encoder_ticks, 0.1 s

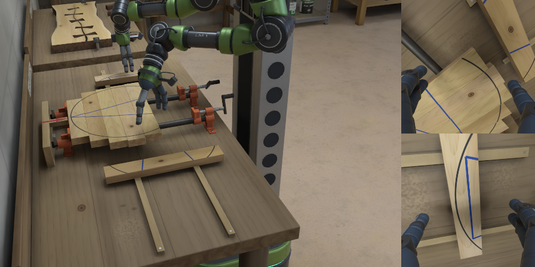R joints 30 -16 100 -29 -69 -113, 309 -391 78, 0 15 -99, 1 99 15, 121, tips 0 -70 146, 12 69 147, -12 69 147. L joints -39 -24 111 -48 -85 -90, 323 150 132, 10 9 -99, 68 72 13, 122, tips 0 70 145, 12 -69 147, -12 -69 147. Torso joints 816. Base. Camera 546 1368 799, -26 -81 -52, -95 31 -2
2393,1861,3182,1720,1262,764,121,0,-70,146,12,69,147,-12,69,147,1603,1777,3309,1507,1086,1023,122,0,70,145,12,-69,147,-12,-69,147,816,0,0,2048

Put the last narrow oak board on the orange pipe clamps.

2393,1861,3182,1720,1261,764,121,0,-70,146,12,68,147,-12,68,147,1722,1774,3317,1531,1056,1039,122,0,70,145,12,-69,146,-12,-70,146,816,0,0,2048
